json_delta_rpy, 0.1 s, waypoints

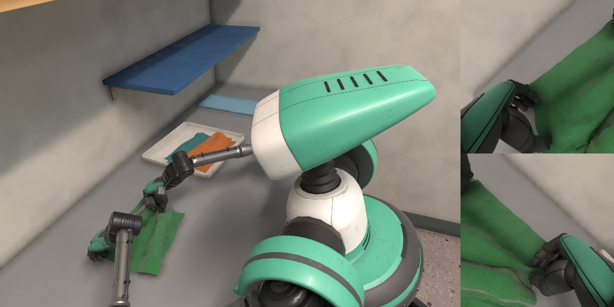R 599 -107 15, 2 1 -100, 100 5 2, 12, tips 15 38 123, 21 63 125, 4 68 125, -12 60 122, -28 62 109. L 606 99 15, 1 -1 -100, -100 8 -1, 58, tips 15 -10 124, 21 -83 125, 4 -83 125, -13 -83 122, -27 -85 109. Base. Camera 41 514 760, 35 -75 -56, -92 -39 -5

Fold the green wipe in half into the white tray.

{"right": {"position": {"x": -0.1, "y": 0.1, "z": -3.7}, "rotation": {"roll": 0.0, "pitch": 1.3, "yaw": 0.0}, "grip": 0.14, "thumb": {"thumb_x": -0.1, "thumb_y": -2.6, "thumb_z": 0.7}, "index": {"index_x": 0.0, "index_y": -0.4, "index_z": 0.4}, "middle": {"middle_x": 0.0, "middle_y": -3.6, "middle_z": -0.5}, "ring": {"ring_x": 0.0, "ring_y": -0.2, "ring_z": 0.0}, "little": {"little_x": 0.0, "little_y": -0.1, "little_z": 0.0}}, "left": {"position": {"x": 0.0, "y": -0.8, "z": -5.0}, "rotation": {"roll": 0.0, "pitch": -0.1, "yaw": 0.1}, "grip": 0.55, "thumb": {"thumb_x": 1.0, "thumb_y": -4.4, "thumb_z": -0.3}, "middle": {"middle_x": 0.0, "middle_y": -0.5, "middle_z": 0.4}, "ring": {"ring_x": 0.1, "ring_y": 0.3, "ring_z": 0.0}, "little": {"little_x": -0.5, "little_y": 0.3, "little_z": -0.3}}, "base": {"forward": 0.0, "left": 0.5, "turn_left": 0.0}}
